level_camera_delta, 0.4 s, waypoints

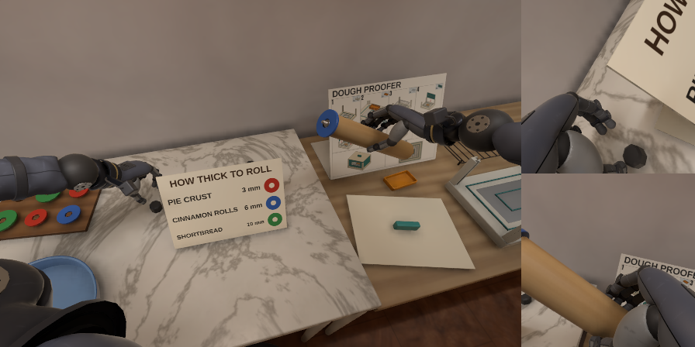R 264 420 466, -51 85 16, -11 -25 96, 41, tips 15 18 124, 22 74 125, 4 74 125, -13 75 121, -27 73 109. L -313 581 418, 0 100 0, -38 0 -92, 43, tips 15 -18 124, 24 -76 126, 7 -76 126, -10 -40 66, -21 -39 60. Base. Camera 659, 0 77 64, 100 0 0

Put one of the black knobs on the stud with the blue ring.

R500499500500500500485t502543484i499478494m501487496r500494499l501497501 L500557493500500500501t500500500i500500500m500499500r500500501l501500500 B500500500
